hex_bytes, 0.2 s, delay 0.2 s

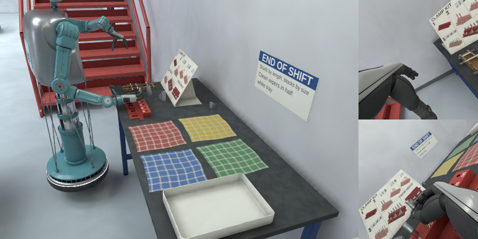R -242 752 1688, 48 0 87, 87 0 -48, 8, tips 15 37 124, 21 60 125, 4 60 125. L -439 585 2132, 0 100 0, -84 0 -55, 96, tips 15 12 123, 21 -106 124, 4 -106 125. Base. Camera 834, 1 49 87, 100 -2 0

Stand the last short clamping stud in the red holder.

7D080080C800800800FFF800800800800800800800800800800800800800800800000800800800800800800800800800800800800
